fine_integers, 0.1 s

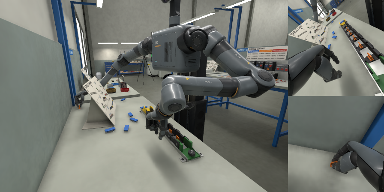R 589 -551 26, 17 40 -90, 93 -37 1, 0, tips 16 39 123, 24 54 125, 6 44 73, -13 41 65. L 348 254 86, 0 -4 -100, 0 100 -4, 12, tips 17 -26 123, 25 -66 125, 6 -44 75, -13 -40 67. Base. Camera 657 702 410, -47 -84 -27, -87 49 -3
58932,-55051,2551,-23548,-16032,-5528,0,1615,3944,12327,2406,5363,12487,560,4405,7250,-1318,4063,6469,34822,25422,8631,68,31358,-671,1201,1710,-2629,12312,2522,-6589,12488,560,-4371,7473,-1312,-4043,6673,0,0,0

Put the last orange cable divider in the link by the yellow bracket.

58945,-55042,2549,-23550,-16029,-5529,0,1735,4849,12117,2302,4581,12291,560,4405,6957,-1318,4063,6176,34823,25439,8629,68,31358,-674,1226,1722,-2639,12313,2498,-6575,12489,560,-4330,7454,-1326,-3992,6611,0,-1,-3
